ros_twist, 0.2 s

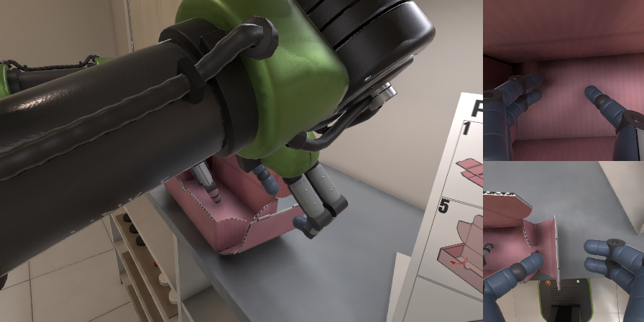R 510 -139 116, 40 7 -92, -2 -100 -9, 45, tips 0 -31 129, 12 30 131, -12 31 130. L 533 95 23, 43 -1 -90, -21 -97 -9, 53, tips 0 36 146, 12 -34 146, -12 -35 147. Base. Camera 277 -332 313, 56 71 -42, 80 -60 5

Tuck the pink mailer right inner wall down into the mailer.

right_twist: {linear: {x: 0.000, y: 0.000, z: 0.000}, angular: {x: 0.00, y: 0.00, z: 0.00}}
right_gripper: {position: 0.045}
right_thumb: {thumb_x: 0.000, thumb_y: 0.000, thumb_z: 0.000}
right_index: {index_x: 0.000, index_y: 0.000, index_z: 0.000}
right_middle: {middle_x: 0.000, middle_y: 0.000, middle_z: 0.000}
left_twist: {linear: {x: 0.000, y: 0.000, z: 0.000}, angular: {x: 0.00, y: 0.00, z: 0.00}}
left_gripper: {position: 0.059}
left_thumb: {thumb_x: 0.000, thumb_y: 0.000, thumb_z: 0.000}
left_index: {index_x: 0.000, index_y: 0.000, index_z: 0.000}
left_middle: {middle_x: 0.000, middle_y: 0.000, middle_z: 0.000}
cmd_vel: {linear: {x: 0.000, y: 0.000}, angular: {z: 0.00}}
